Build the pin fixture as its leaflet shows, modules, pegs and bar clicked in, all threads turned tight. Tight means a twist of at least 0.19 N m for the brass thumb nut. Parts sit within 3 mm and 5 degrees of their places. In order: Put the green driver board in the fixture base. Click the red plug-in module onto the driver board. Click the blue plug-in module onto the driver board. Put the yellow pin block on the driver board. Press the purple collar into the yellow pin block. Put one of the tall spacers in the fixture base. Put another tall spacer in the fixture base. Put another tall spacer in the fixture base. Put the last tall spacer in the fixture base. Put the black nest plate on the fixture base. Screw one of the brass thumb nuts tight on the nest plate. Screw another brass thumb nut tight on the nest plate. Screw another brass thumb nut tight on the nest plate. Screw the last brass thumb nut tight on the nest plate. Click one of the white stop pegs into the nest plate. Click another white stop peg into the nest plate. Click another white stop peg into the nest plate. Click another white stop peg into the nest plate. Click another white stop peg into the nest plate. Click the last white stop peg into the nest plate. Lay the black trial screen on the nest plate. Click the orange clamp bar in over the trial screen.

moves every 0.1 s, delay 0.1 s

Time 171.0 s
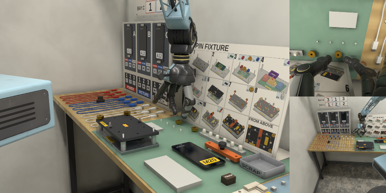C514 R538577503500600500452500588031t500472676i530625657m500526678r470624657e501426430

R499514501
R500509500
R500506500
hold
hold
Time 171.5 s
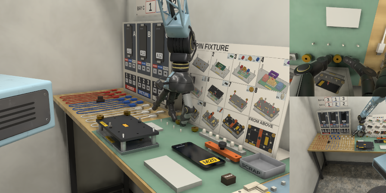C514 R538583504500600500452500588031t500472676i530625657m500526678r470624657e502430433

hold
Rt500503500m500497500
Rt500505500m500495500
hold
Rt500505500m500495500
Rt500502499i500499501m500497499r500499501
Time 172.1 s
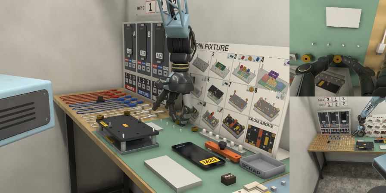C514 R538583504500600500452500588024t500475676i530625657m500522678r470624657e502430433

Rt500505498i500494505m500493497r500496503
Rt500507497i500493506m500489496r500493506
Ri500492506r500493506
R500499500t500507498i500492506r500492506
R500497500i500492506r500492506
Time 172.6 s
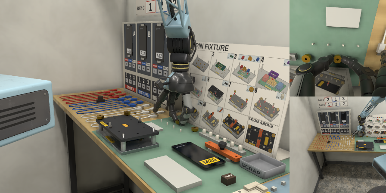C514 R538584504500600500452500588020t500477675i530617663m500520677r470618663e502430433

R500492500i500492505r500492506
R500487500500501500500i500492505r500492505
R498478496500505500500i500492505r500492505
R495466489500511500500i500492505r500495503
R491462479500516500500i500492505r500494503
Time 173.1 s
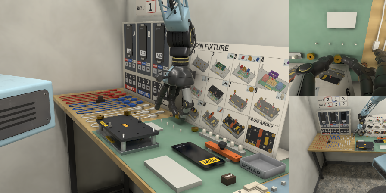C514 R537576503500600500457500590020t500477675i530605671m500520677r470605671e500426431

R487470469500517500500i500493504
R484482462499516501500
R482490458499516501500i500498501r500496502
R481495456499517500500i500499500r500496502
R481498456499517500500
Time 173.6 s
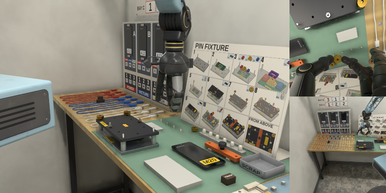C514 R529564484500600500487500599020t500477675i530597676m500520677r470599675e490409421

R481499456499516501500
R481500456500516501500i500498501r500498501
R481500456500517500500
R480500456499517500500
R484501465499513501500
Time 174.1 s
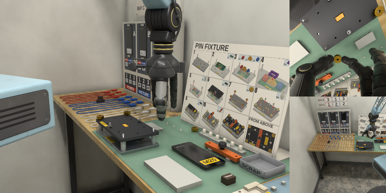C514 R519564460500600501519499598020t500477675i530595676m500520677r470596676e482398412

R492503480499507501500
R498504492
hold
hold
hold
hold
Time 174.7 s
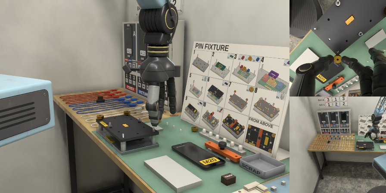C514 R515565452500600500528500596020t500477675i530595677m500520677r470596676e480395409

R495504501501500500500
R491508502502500500500
R493508501502500500500
R497505500
R500504499
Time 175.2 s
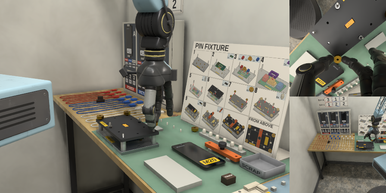C514 R513568453500600502528498596020t500477675i530595677m500520677r470596676e480396410

R500504500
R500504501
R500504500
R500504500
R500503500
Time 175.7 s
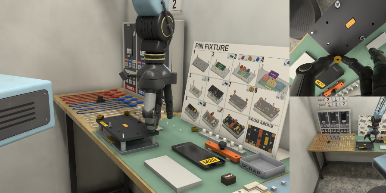C514 R513570453499600502528498596020t500477675i530595677m500520677r470596676e482397411

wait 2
R500501500t500503499m500495498
R500502500t500499500m500499500
Rm500501500
R500501501501500499500t500499500
R501499503504500498500
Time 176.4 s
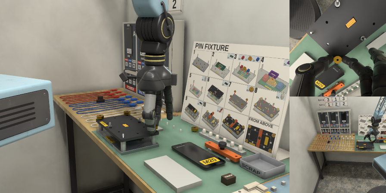C514 R513571453500600502528498596022t500476675i530595677m500521678r470596676e482398412

R500498507507501497500
R493498511506503497500
R484499512503505499500t500504499
R482500497501507500500t500506498
R488500479500507500500t500506498
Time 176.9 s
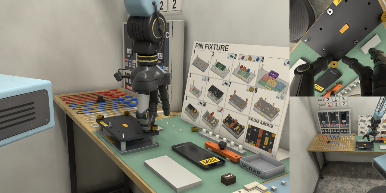C514 R509571457503599510533490594025t500473676i530595677m500521677r470596676e480396411

R503500478501507500500t500502500i500514493m500501500r500513493
R516500489500507500500t500499501i500517491r500517490
R524500489500507500500i500516490r500517490
R524501485500508500500i500510493r500512492
R521501499499508500500i500507494m500490498
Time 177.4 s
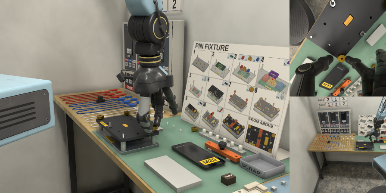C514 R514570449505599510544489589033t500476676i530611668m500531679r470613667e480395408

R515500520499508500500m500490498
R500500523499507500500i500506496m500498500r500504496
R485500514499507500500i500507495m500501500r500506495
R479500515499507501500
R479501519499507501500
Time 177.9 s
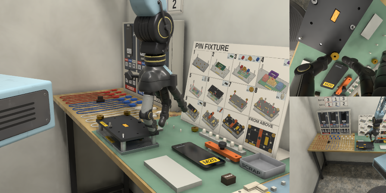C514 R515570454505600508557491582028t500471677i530622660m500522678r470621660e479397413

R480501503499507500500t500506498i500502498
R481501483499507500500
R496500479500507501500t500503499
R513500485499507501500t500501500i500504496r500501499
R520501483499507501500t500499501
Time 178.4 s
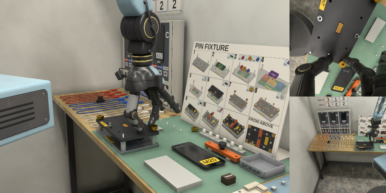C514 R508571453505600506566492574029t500476675i530621661m500528679r470623659e472395416

R517501479499507502500i500503497m500492499
R520500494498505502500m500489498
R522500515m500489498
R507501522i500503497m500498499
R489500517499500501500i500503497m500501500r500501499
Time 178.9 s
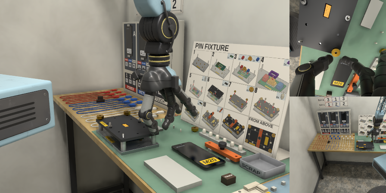C514 R518571452503600503573496569023t500474676i530619662m500521678r470624658e478397415

R481499519i500503497
R481500523499500501500i500503497
R480501506t500505498i500506494
R479501485499500501500t500505498i500507494m500501500
R493499479t500501499
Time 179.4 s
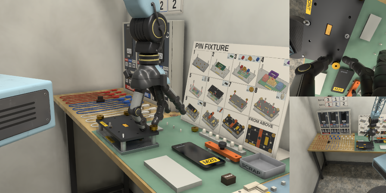C514 R509571457501600501572499569025t500474676i530618663m500522678r470624657e472398420

R511500483500500501500
R519501480t500499501i500504496
R518500477m500493499
R519500495i500503497m500489498
R521500516m500490498
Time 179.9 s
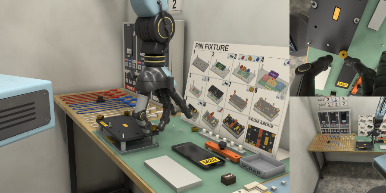C514 R514571447500600501572499569029t500474676i530621660m500526679r470624657e476397415

R508501521499500500500m500498500
R489500516m500501500
R481499519i500504496
R481500522t500503499m500502500
R480500506t500506498
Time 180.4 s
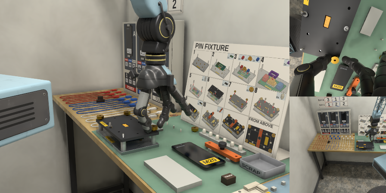C514 R514571455500600500572500569029t500470677i530622659m500522678r470624657e475399419

R479499485t500506498
R493499478t500502499
R510500484
R513501490t500499501
R506501493m500493499
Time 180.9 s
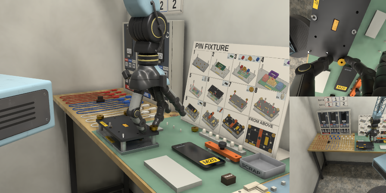C514 R510571452501600501572499569031t500475675i530622659m500530679r470625657e473397418

Rm500491498
Rm500489498
R500500496m500487497
R504500488m500486497
R510501483m500485496
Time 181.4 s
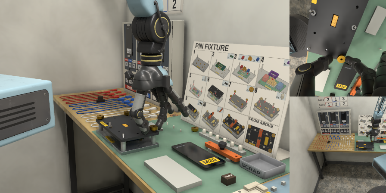C514 R511571451501600501572499569033t500474676i530622659m500531680r470625657e475397417

R518500496m500483496
R520500515m500486496
R506500521m500501500
R489501517m500507502
R481499519t500501499m500508502
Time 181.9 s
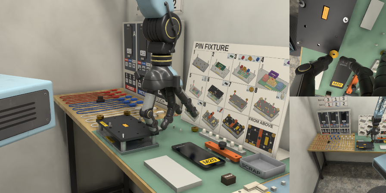C514 R517571452500600500572500569020t500473677i530622659m500516676r470625657e478399417

R482500522
R481500505t500506498
R479499484
R493499478t500502500
R511500483t500500501
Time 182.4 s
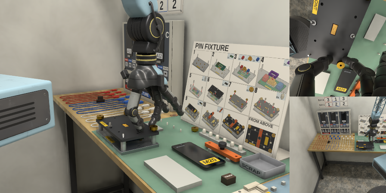C514 R508571455500600500572500569025t500475676i530622659m500522678r470625657e472397419

R519501481t500499500
R518501477
R519500494m500490498
R521500515m500491498
R507500521m500498500
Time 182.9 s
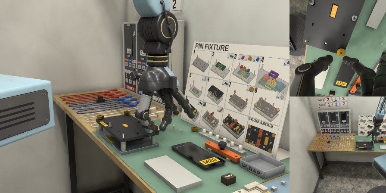C514 R517571449500600501572499569026t500474676i530622659m500523678r470625657e478397415

R489500517m500501500
R482499519t500501500
R483500521
R480500505t500506499
R479500485t500506499
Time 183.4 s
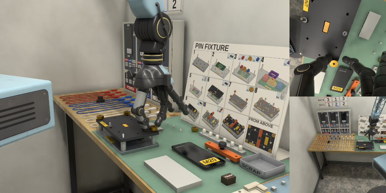C514 R511571458500600500572500569028t500472676i530622659m500523678r470625657e474399420

R493499479t500502499
R511500483t500501500
R519501480t500499500
R517500478m500493499
R519500495m500489498
